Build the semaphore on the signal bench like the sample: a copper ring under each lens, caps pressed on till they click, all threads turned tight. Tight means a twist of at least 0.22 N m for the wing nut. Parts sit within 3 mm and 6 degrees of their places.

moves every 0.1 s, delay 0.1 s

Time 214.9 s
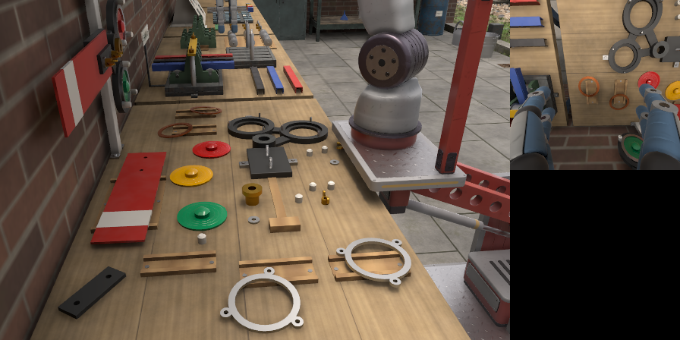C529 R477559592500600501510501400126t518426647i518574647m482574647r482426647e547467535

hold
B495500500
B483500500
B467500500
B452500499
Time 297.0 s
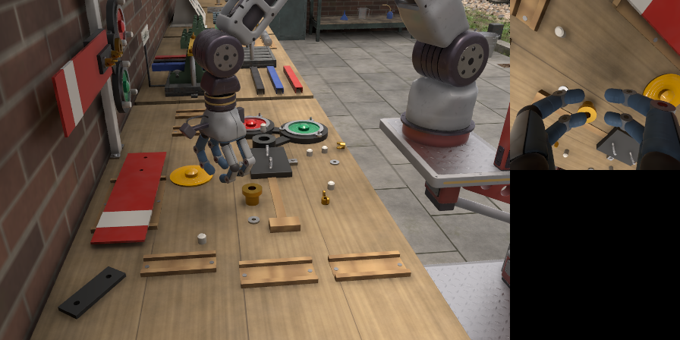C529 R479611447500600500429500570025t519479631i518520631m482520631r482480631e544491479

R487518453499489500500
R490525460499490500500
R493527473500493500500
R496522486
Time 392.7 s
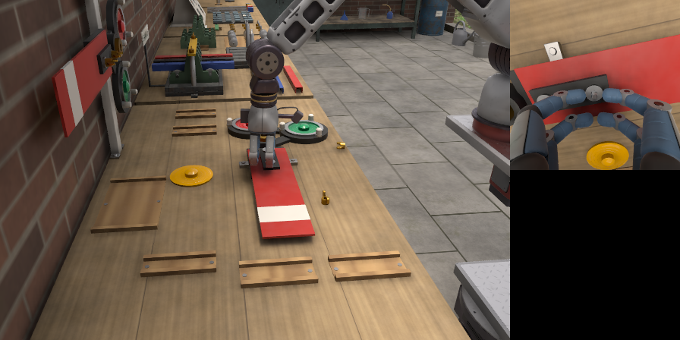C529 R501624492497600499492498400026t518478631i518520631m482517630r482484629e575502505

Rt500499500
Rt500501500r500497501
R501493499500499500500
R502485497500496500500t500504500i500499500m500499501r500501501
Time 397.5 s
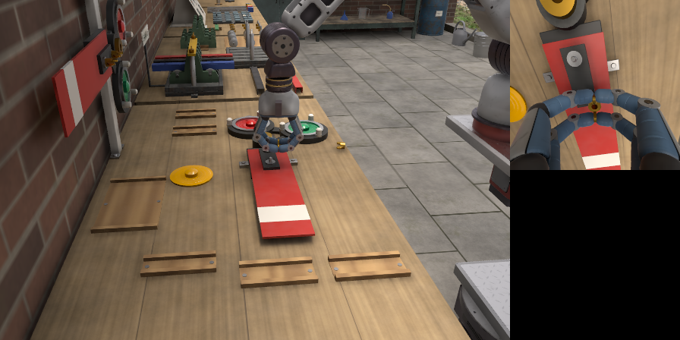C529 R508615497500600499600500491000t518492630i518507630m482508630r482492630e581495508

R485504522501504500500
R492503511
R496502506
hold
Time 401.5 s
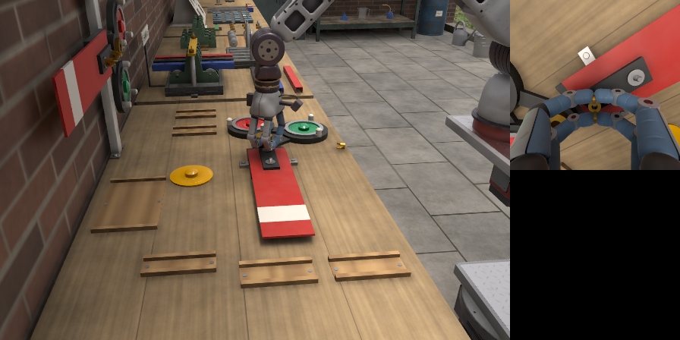C529 R504621509500600500439500421000t518492630i518507630m482508630r482492630e577499513

R500500500500561500500
R500500500500561500500
R500500500500561500500
R500500500500561500500
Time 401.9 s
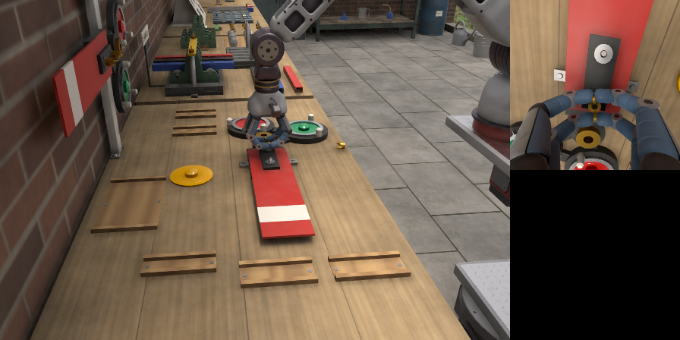C529 R504621509500600500400500493000t518492630i518507630m482508630r482492630e577498514

R500500500500561500500
R500500500500560499500
R500500500500560499500
R500500499501561500500
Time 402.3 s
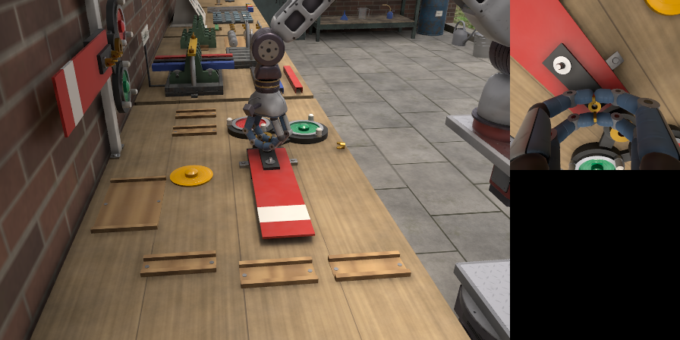C529 R504621509500600499429500570000t518492630i518507630m482508630r482492630e577499514

R500500499501561500500
R500500499500561500500
R500500500500561500500
R500500500500561500500
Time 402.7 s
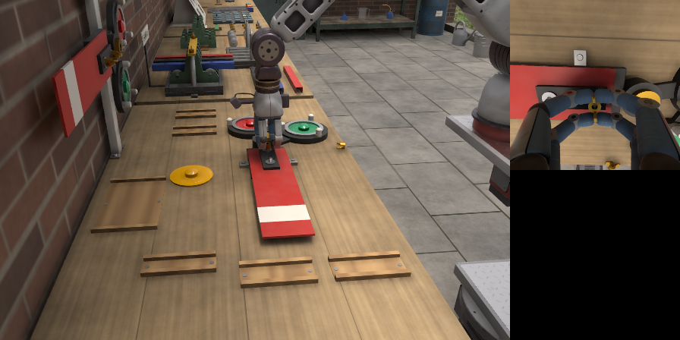C529 R504621509499600500506500600000t518492630i518507630m482508630r482492630e577498514

R500500499500560499500
R500500499500560499500
R500500499500561500500
R500499500501557500500t500506496i500489493m500488493r500512492
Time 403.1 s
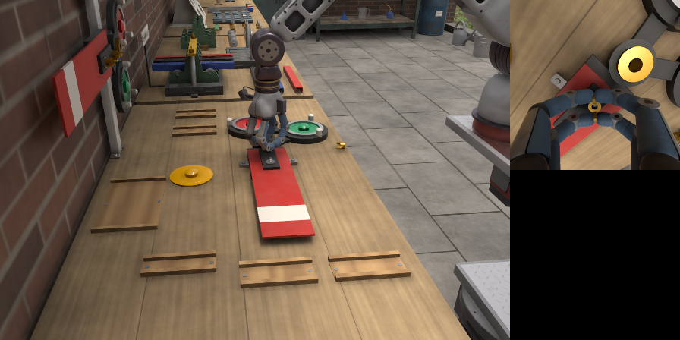C529 R504621509500600500579500562000t518492630i518507630m482508630r482492630e577498514

R500498500500537500500t500502499i500496498m500496498r500505498
R500495500t500499500i500501500m500500501r500500501
R500490500500497500500m500501500r500499500
R500486500500486500500t500500499r500499499
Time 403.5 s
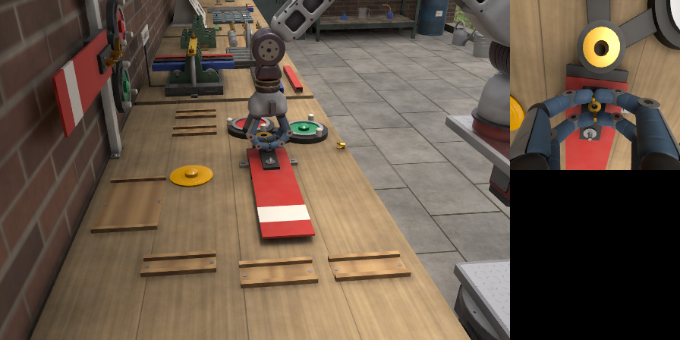C529 R504620509499600499597501523002t518490631i518508631m482509631r482491631e578498514

R500488500500467500500t500499499i500501499m500501498
R500494500500449500500t500497500i500503500m500504500r500497500
R500499500500438500500t500495500i500507500m500506500r500494500
R500500501500436500500
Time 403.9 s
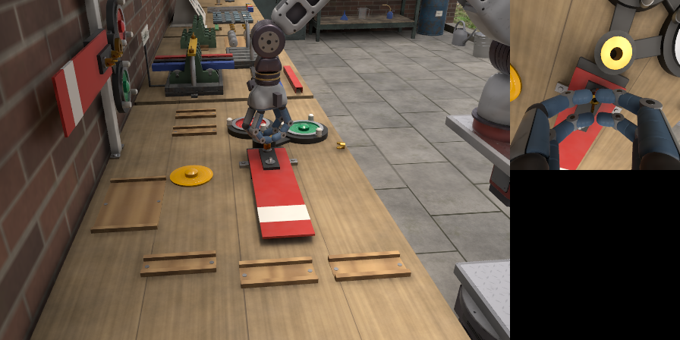C529 R504616509500600500572500569006t518488630i518510630m482511630r482489630e579496514

R500500501500436500500t500498500
R500500500499436500500
R499500500499436500500
R499500500500436500500
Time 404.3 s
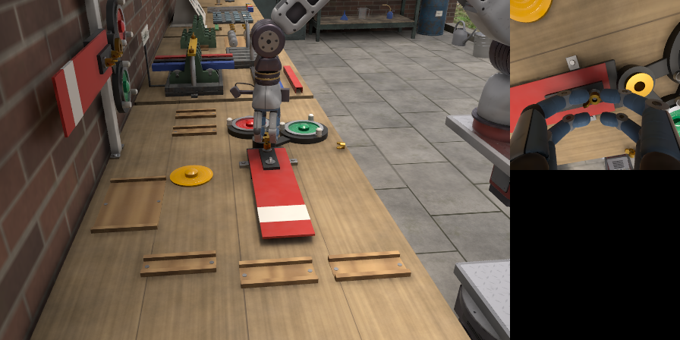C529 R504616509500600499491500600014t518485630i518515630m482515630r482485630e579496514

R500500500500437500500
R500500500499437500500
R500501500499436500500
R500500500500436500500
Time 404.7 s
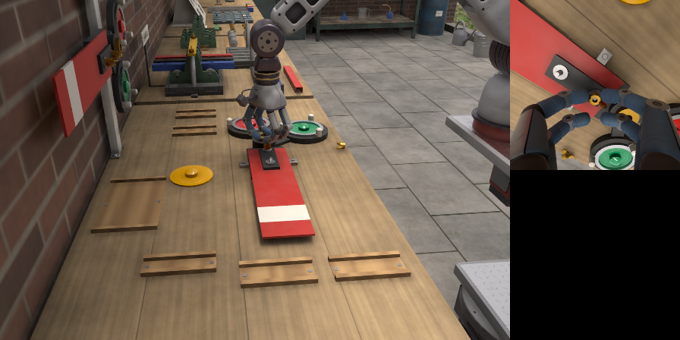C529 R504616509500600499417500556014t518485630i518515630m482515630r482485630e579496514

R500500499500436500500
R499500500499440500500
R500500500499461500500
R500500500500484500500
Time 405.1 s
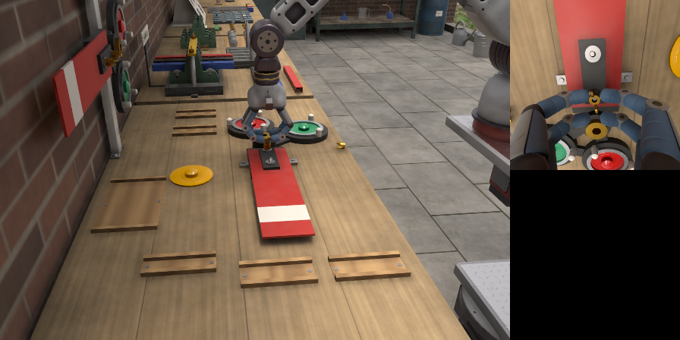C529 R504616509500600499403500475014t518485630i518515630m482515630r482485630e579496514

hold
hold
R500507500500504500500t500503500i500499500m500499500r500501500
R500513500500507500500t500506500i500495500m500496500r500505500
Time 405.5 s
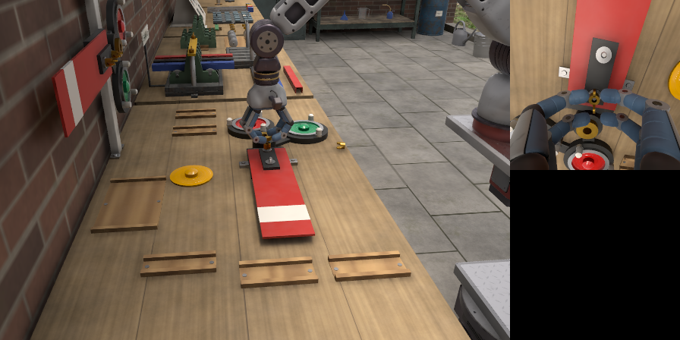C529 R504616509500600500405500469014t518485630i518515630m482515630r482485630e578497513

R501513500500510500500
R501507500500514500500i500495500m500496500r500505500
R500503500500532500500t500498500i500495500m500496500r500505500
R499502500500550500500i500495500m500496500r500505500
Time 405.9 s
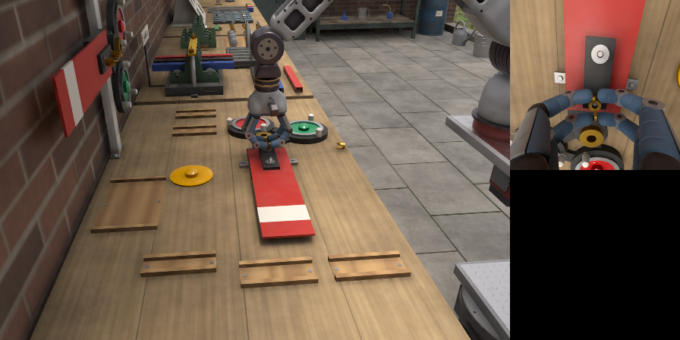C529 R504620509500600500401500487004t518490630i518510630m482511630r482490630e577498513

R499500500501560500500i500495500m500501500r500505500
R500500500501563500500t500503499i500498498m500497498r500502498
R500501500500563500500t500507496i500493494m500490494r500507494
R500501500500563500500t500511494i500488491m500484490r500512491
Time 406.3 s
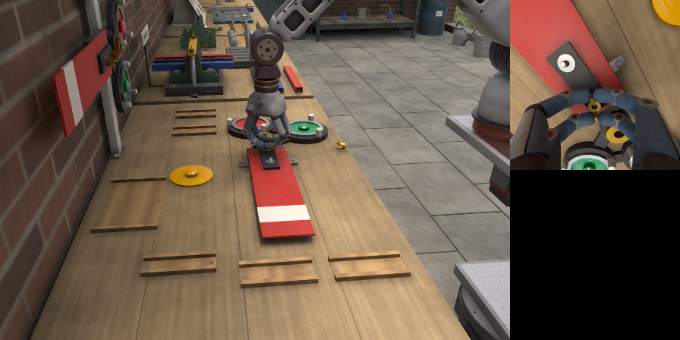C529 R504621509500600500423500564001t518489630i518506630m482510630r482493630e577498514

R500500500500563500500i500487491m500484490r500513491
R500500500501563500500m500485491
R500500500501563500500r500514491
R500500499500563499500
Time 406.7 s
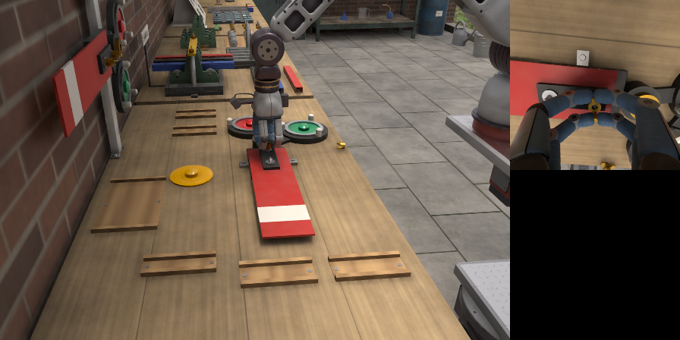C529 R504621509499600500501500600000t518491629i518506629m482509630r482493630e577498513

R500500499500563500500
R500500499500564500500
R500500499500563500500
R500499499500559499500t500506496i500489493m500489493r500511493
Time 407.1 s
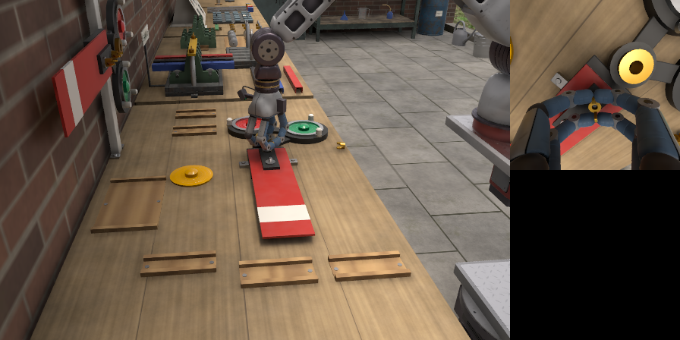C529 R504621509499600500578501563000t518491629i518506629m482509630r482493630e577498514

R499498499500539499500t500502499i500496498m500496498r500504498
R499495499t500499500i500500501m500501500r500499500
R499490499500497500500i500501500
R500485499500485501500
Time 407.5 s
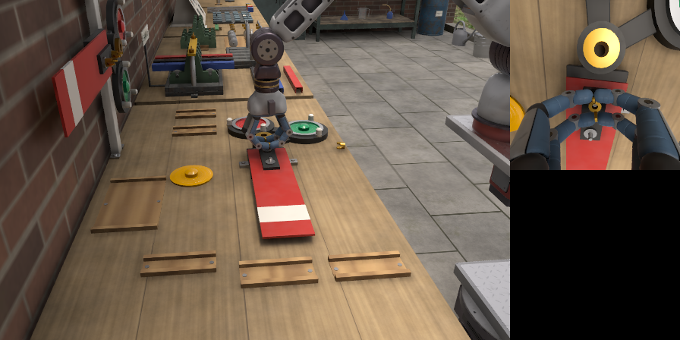C529 R504620509500600499597500523002t518490630i518507631m482510631r482492630e577498514

R500488500500466501500t500499500i500500499m500500499r500499500
R500494500500448500500t500497500i500502499m500503500r500497500
R499499500500439500500t500496500i500506500m500505500r500494500
R500500500500437500500t500497500r500494500
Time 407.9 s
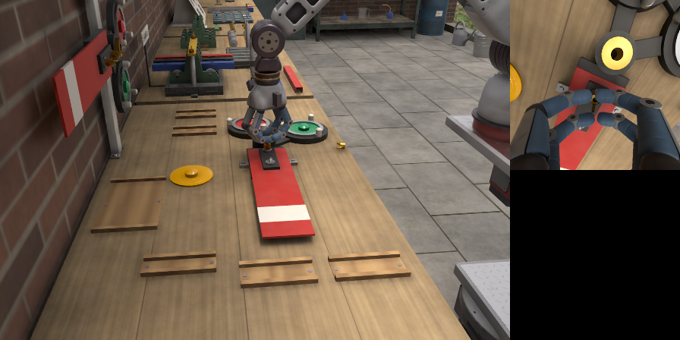C529 R504616509500600500564500577007t518487629i518510630m482512630r482489630e579496513

R500501500500436500500t500498501i500505501
R500500500500436500500
R500500500499436500500
R501500500499436500500
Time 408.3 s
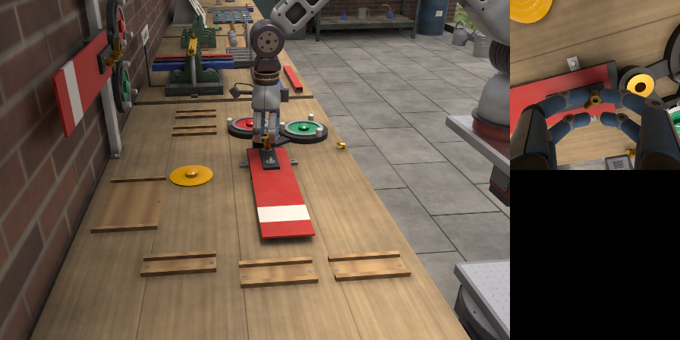C529 R504616509500600500492500600014t518485630i518515631m482515630r482485630e579496513

R500500500499436500500
R500500500500436500500
R500500500500437500500
R500500500500437500500
